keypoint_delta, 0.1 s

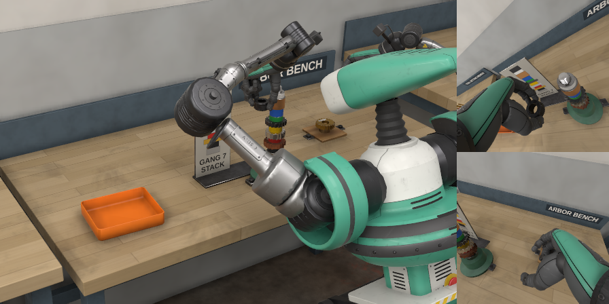R 342 736 1779, -41 87 -27, -55 0 84, 32, tips 15 15 124, 15 79 125, 6 44 74, -10 40 66, -22 39 60. L 97 699 1583, 0 100 1, 75 1 -66, 30, tips 17 -23 125, 24 -69 125, 6 -69 125, -10 -42 56, -22 -42 51. Base. Camera 957, 1 47 88, 100 -2 0

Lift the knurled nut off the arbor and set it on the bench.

R500499500503501496498501504t500500500i500500500m501500500r500500500l500500500 L491552485487501509511501490t501478494i498511497m501510496r500500500l500500500 B500500500
